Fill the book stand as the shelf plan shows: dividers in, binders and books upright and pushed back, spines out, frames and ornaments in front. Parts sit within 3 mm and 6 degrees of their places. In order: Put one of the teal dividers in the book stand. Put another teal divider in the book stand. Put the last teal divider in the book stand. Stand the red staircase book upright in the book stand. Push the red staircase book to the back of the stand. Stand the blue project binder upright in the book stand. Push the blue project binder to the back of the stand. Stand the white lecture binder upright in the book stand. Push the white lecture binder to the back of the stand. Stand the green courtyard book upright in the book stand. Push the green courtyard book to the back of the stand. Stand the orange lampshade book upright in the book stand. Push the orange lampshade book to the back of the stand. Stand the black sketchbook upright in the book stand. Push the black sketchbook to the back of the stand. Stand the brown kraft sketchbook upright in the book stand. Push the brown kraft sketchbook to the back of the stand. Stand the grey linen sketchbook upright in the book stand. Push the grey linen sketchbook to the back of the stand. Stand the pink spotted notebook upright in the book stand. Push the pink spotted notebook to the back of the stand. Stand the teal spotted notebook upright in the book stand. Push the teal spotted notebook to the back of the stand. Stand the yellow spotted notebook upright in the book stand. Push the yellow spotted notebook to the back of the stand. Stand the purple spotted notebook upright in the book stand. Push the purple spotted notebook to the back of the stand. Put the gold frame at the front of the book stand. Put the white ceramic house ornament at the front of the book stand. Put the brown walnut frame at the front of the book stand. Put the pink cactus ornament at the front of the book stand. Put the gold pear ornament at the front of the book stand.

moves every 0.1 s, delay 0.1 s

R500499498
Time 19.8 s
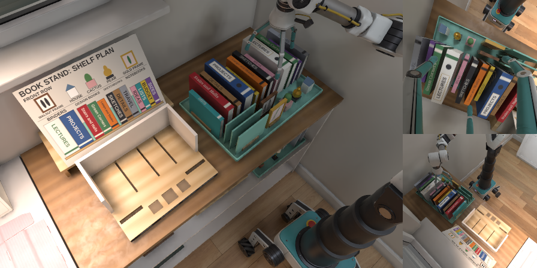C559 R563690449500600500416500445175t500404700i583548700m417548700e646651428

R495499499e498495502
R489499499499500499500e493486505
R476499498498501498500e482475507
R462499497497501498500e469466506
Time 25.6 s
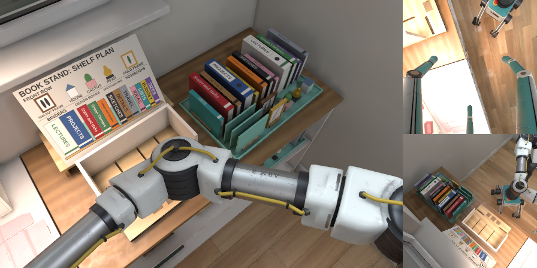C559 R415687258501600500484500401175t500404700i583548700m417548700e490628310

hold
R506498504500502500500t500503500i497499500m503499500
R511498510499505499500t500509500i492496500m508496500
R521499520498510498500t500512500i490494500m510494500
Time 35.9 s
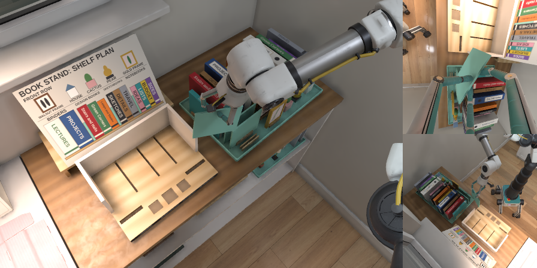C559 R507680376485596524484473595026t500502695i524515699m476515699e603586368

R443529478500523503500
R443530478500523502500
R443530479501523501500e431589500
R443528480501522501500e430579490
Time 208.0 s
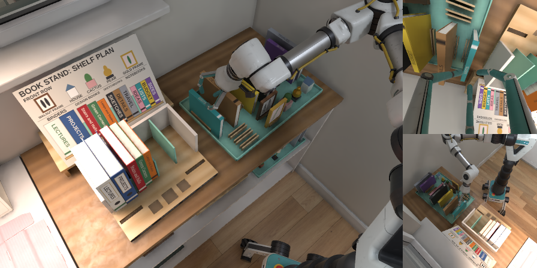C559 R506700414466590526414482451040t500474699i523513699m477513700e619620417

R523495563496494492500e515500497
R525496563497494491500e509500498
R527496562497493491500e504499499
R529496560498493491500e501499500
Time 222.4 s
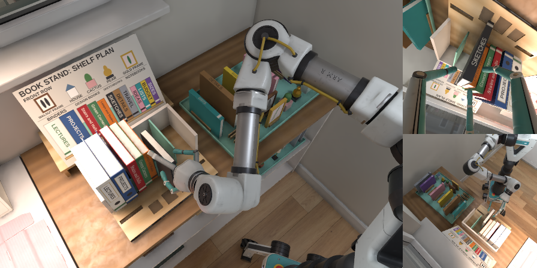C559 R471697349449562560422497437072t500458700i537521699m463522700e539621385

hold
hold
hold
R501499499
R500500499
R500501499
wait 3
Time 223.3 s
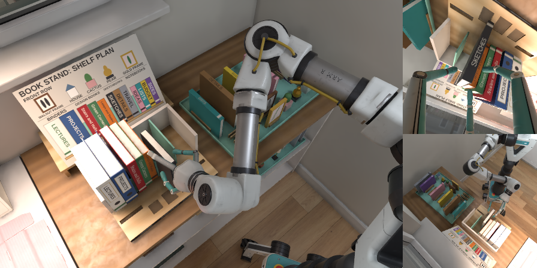C559 R471697349449562560422497437072t500458700i537521699m463522700e539621385

R505501494
R509505489
R516510480
R522515473e489514487
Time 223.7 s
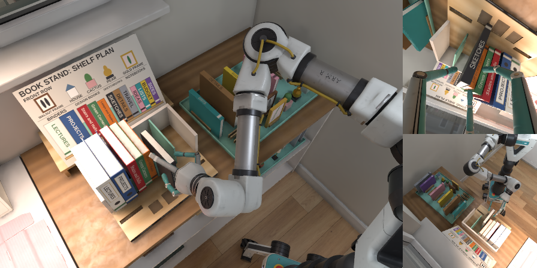C559 R473699346449562560422497437072t500458700i537521699m463522700e538623384

R526521467499501501500e486522481
R526525468498503503500e487527481
R520531478495507506500e493533486
R513534489492511509500e500535493
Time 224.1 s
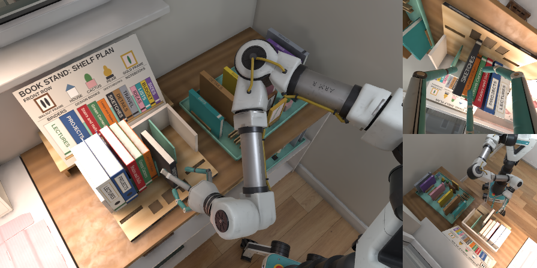C559 R481706337449562560421494439072t500458700i537521699m463522700e534629379

R508537497490513512500e506536499
R506537499489514513500e508536500
R505537499489514513500e509534500
R504535500489513512500
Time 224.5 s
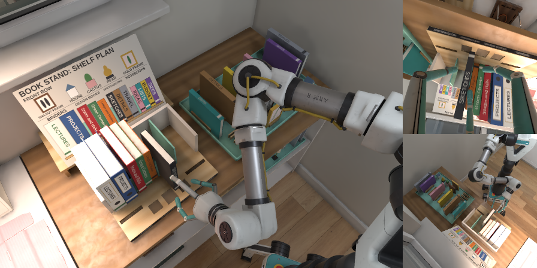C559 R484721336450562560414474456072t500458700i537521699m463522700e535644376

R502529501491511511500
R500522503494508508500
R493512508496504505500
R487505513
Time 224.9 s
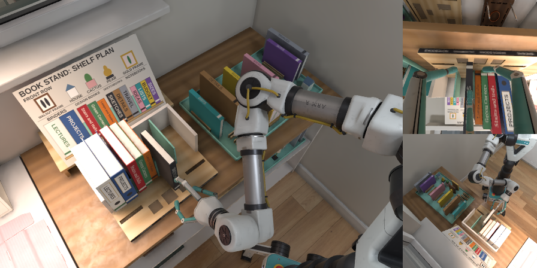C559 R484729337450562561413462468072t500458700i537521699m463522700e537651376

R480500520
R477499524e505487512
R478499523500500500500m495502501e504487511
R483499518m494503501
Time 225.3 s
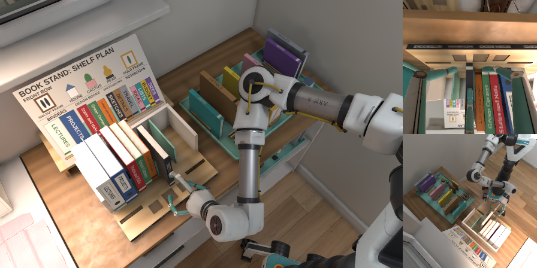C559 R477730344450562560414461469070t500458700i537521699m467520699e539649380

R490499511m494503501
hold
Rm493504501
hold
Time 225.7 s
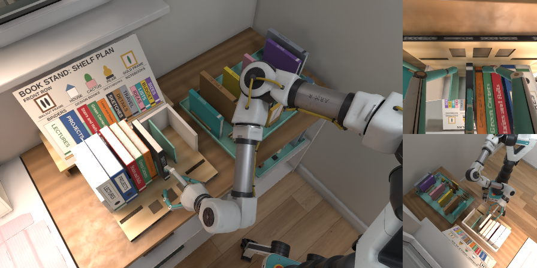C559 R474730347450562560414461469071t500458700i537521699m465520699e540648381

hold
Rm495503500
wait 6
R498498502
R495498506
R491498510
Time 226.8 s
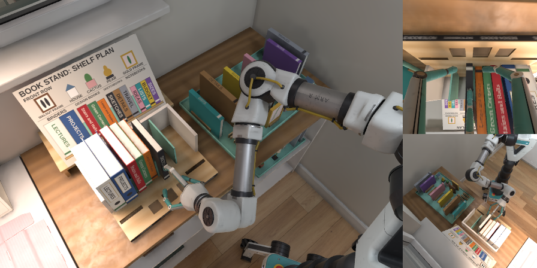C559 R474730348450562560414461468072t500458700i537521699m463521699e540647381

R490499512m496502501
R490500511
R492500510
R494499507
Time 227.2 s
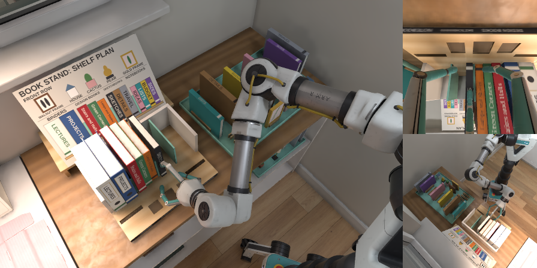C559 R471730351450562560414461468073t500458700i537521699m463521699e541646383

R496499505
Rm497503501
hold
R499499500
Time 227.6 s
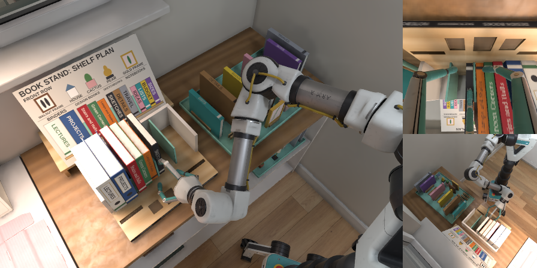C559 R469730353450562560414461468073t500458700i537521699m463521700e541646383

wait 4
Rm497502500
hold
Rm498502500
hold
hold
R505498494t500506500i495497500m504498500e499499499
R510494489t500511500i491494500m509494500e498497499
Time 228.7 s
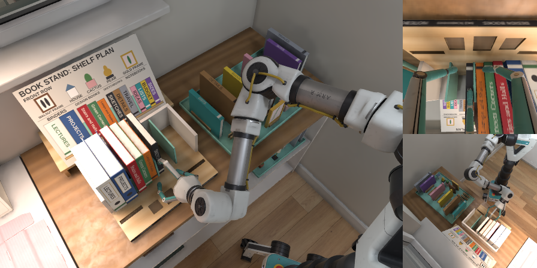C559 R469730353450562560414461468073t500458700i537521699m463522699e541646383

R517481488499499499500t500512500i490494500m510494500e502491505
R523466493498499497500t500505500i491495500m510494500e509481516
R527455509496497494500t500505500i496498500m504498500e523470531
R530451525495496492500t500502500i499500500e538460544
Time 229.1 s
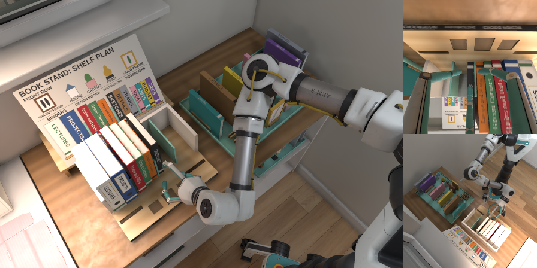C559 R474725350450563559413461468048t500470700i526515699m473515700e542643385

R529454541493494490500t500510498i491495498m509495498e555455552
R528459550492493489500t500501500i499499500m502499500
R525466557492492488500t500505499i493496499m507496499
R522472561492492488500t500496501i503502501m497502501
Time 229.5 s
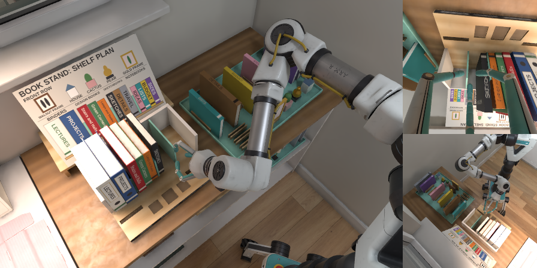C559 R484710362454573551412468465033t500477699i520511698m480512699e558629401

R517479565492491488500i503502501e579475531
R514485567492490488500
R512490569492490488500
R511493569493489488500
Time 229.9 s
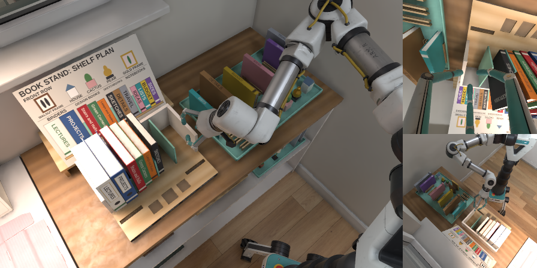C559 R490703384461583539412478458040t500473700i523513699m478513699e585620414

R510494570493490488500
R510494569493490488500
R511493569494490488500
R512493569494490488500
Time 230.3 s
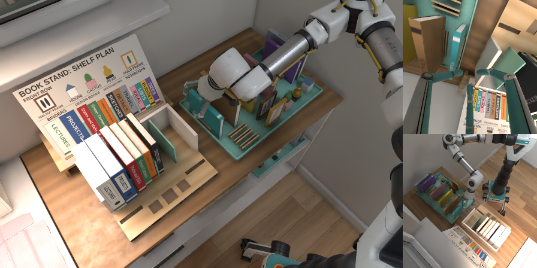C559 R495702408470592526415486449040t500473700i523513700m477513699e602617416

R512493568494490487500e501491499
R512494565494491487500e491489498
R511497557496493489500
R510500546497494491500
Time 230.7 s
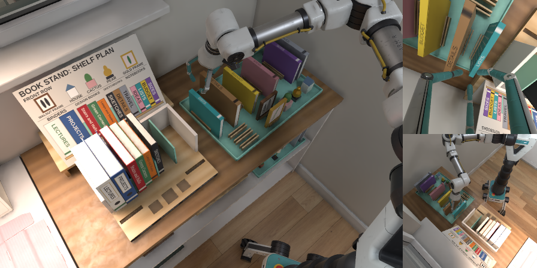C559 R499701431481597516420494440040t500473700i523513700m477513700e604614416

R508503532498496494500
R505505520499497496500
R503507511
R502506505501499498500
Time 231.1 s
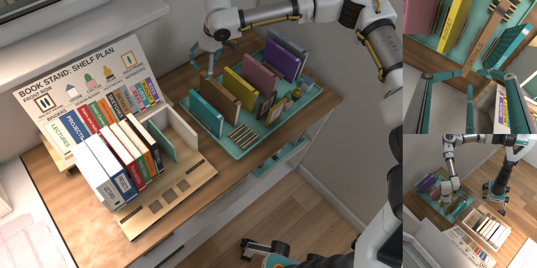C559 R502702445489599511423499436040t500473700i523513700m477513700e599614416

R502503502
hold
R501499499500500500500
hold
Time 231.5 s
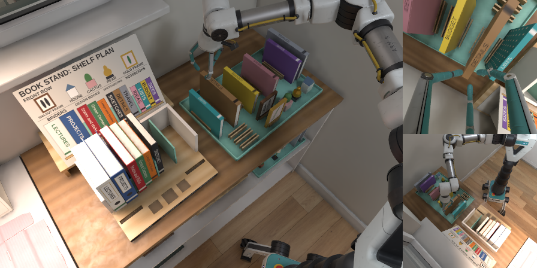C559 R503704446491599512424500435040t500473700i523513700m477513700e598614416

hold
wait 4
R500502498501500500500
R500507498501500499500
R500513498
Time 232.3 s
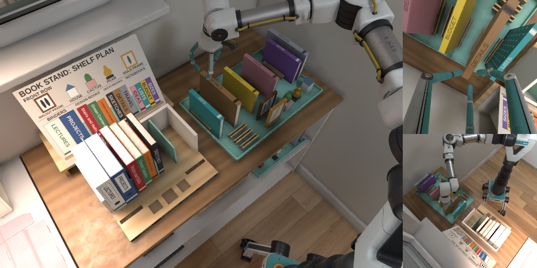C559 R503705446490599511424500435040t500473700i523513700m477513700e598614416

R500516498
R501518499
R501517499
R501516498
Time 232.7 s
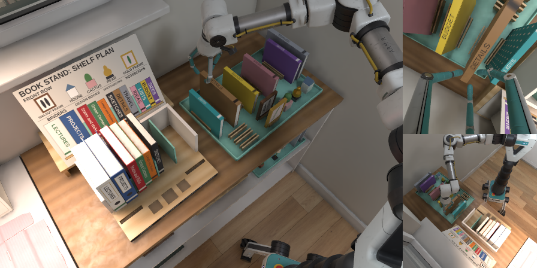C559 R502710446491599512424501435040t500473700i523513700m477513700e596616416

R501513498
R501508498
hold
hold
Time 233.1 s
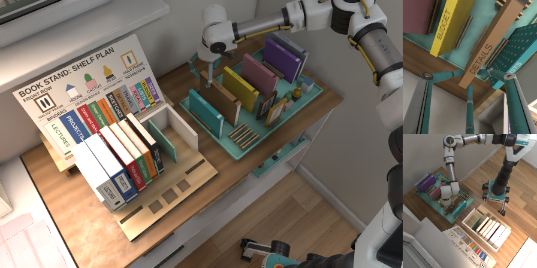C559 R503715446491599512424501435040t500473700i523513700m477513700e596618416

hold
Rt500503500i498499500m502498500
Rt500509500i493496500m507496500
Rt500504500i498499500m502499500
Rt500508497i489493496m511494496
